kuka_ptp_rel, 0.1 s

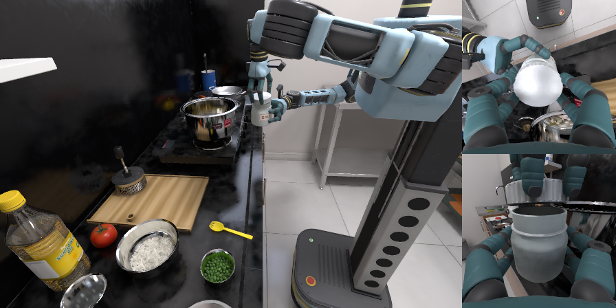R joints -7 37 -22 117 115 -29 6, 440 -48 208, 47 88 0, 88 -47 0, 71, tips 19 -43 130, 19 45 132, -19 45 131, -19 -43 131. L joints 105 14 -97 89 -72 80 153, 446 -37 283, -3 -13 -99, 16 98 -13, 62, tips 19 38 131, 19 -40 131, -19 -38 131, -19 36 131. Torso joints 796. Base. Camera 291 756 535, 29 -79 -54, -95 -31 -5

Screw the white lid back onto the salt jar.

R: GRIP(56.0)
L: PTP_REL {A1 -0.07, A2 -0.30, A3 -0.03, A4 -0.21, A5 -0.04, A6 -0.07, A7 0.07}
L: GRIP(46.8)
L: SET_middle({middle_x 0.0, middle_y 0.3, middle_z -1.0})
